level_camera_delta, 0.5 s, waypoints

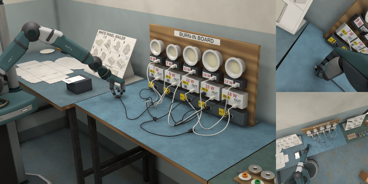R -152 787 1900, 0 100 0, 96 0 27, 4, tips 15 33 124, 16 60 126, 7 44 73. Base. Camera 802, -2 38 93, 100 5 0

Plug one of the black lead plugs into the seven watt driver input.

R500501498530540501496t501509498i501492498m500500496 B500500500
